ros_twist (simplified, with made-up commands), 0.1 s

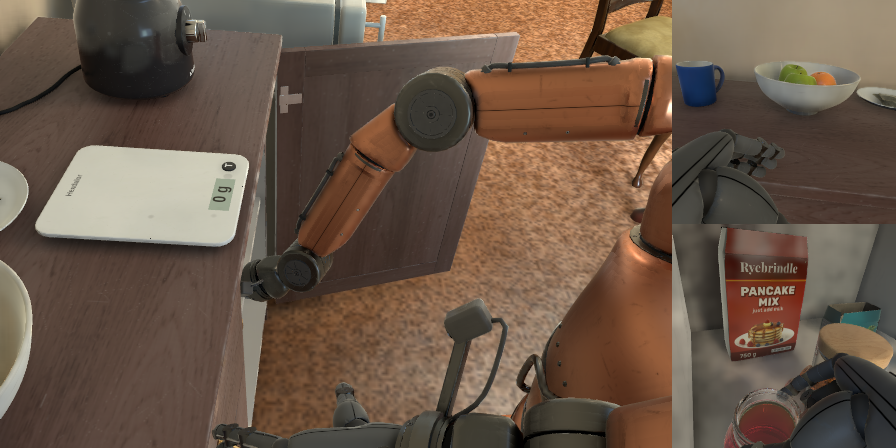R 647 -291 92, 53 40 -75, 59 -80 0, 30, tips 16 10 105, 13 67 105, 5 38 53, -8 36 46. L 526 81 439, 28 -74 -62, -94 -34 -2, 81, tips 13 10 103, 18 -89 104, 3 -89 105, -11 -90 102. Camera 545 310 845, -13 -73 -67, -99 11 7

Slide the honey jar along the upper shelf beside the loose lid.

right_twist: {linear: {x: 0.000, y: 0.000, z: 0.000}, angular: {x: 0.00, y: 0.00, z: 0.00}}
right_gripper: {position: 0.016}
right_thumb: {thumb_x: -0.007, thumb_y: -0.131, thumb_z: 0.025}
right_index: {index_x: -0.010, index_y: 0.125, index_z: 0.030}
right_middle: {middle_x: 0.000, middle_y: 0.000, middle_z: 0.000}
right_ring: {ring_x: 0.000, ring_y: 0.000, ring_z: 0.000}
left_twist: {linear: {x: 0.000, y: 0.000, z: 0.000}, angular: {x: 0.00, y: 0.00, z: 0.00}}
left_gripper: {position: 0.081}
left_thumb: {thumb_x: 0.000, thumb_y: 0.000, thumb_z: 0.000}
left_index: {index_x: 0.000, index_y: 0.000, index_z: 0.000}
left_middle: {middle_x: 0.000, middle_y: 0.000, middle_z: 0.000}
left_ring: {ring_x: 0.000, ring_y: 0.000, ring_z: 0.000}
